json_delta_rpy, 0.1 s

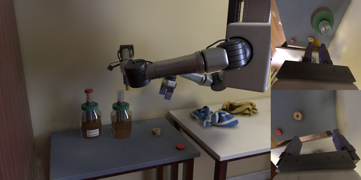R 503 -94 207, 20 22 -96, 74 -68 0, 94. L 603 155 335, -1 0 -100, 79 -62 0, 22. Camera -227 1241 715, 56 -78 -30, -82 -58 -2

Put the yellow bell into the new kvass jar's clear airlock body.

{"left": {"position": {"x": 10.9, "y": 3.6, "z": 0.4}, "grip": 0.19}}
